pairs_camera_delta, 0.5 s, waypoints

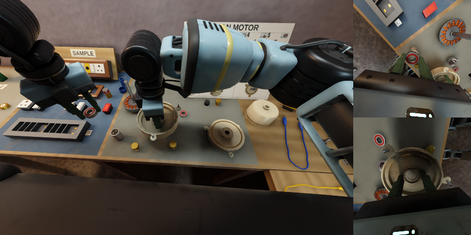R -61 4 394, 0 57 82, 12 82 -57, 45. L -254 -19 340, 0 56 83, 79 -50 34, 34. Base. Camera 1250, 0 -57 -82

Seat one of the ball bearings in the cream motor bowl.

R: position x=-26 y=+25 z=+48 rotation rx=+0.2 ry=-0.8 rz=-0.8 grip=-10 | L: position x=-9 y=+3 z=-2 rotation rx=+0.0 ry=-0.2 rz=+0.2 grip=-10 | base forward=+0 left=+0 turn_left=+0.0
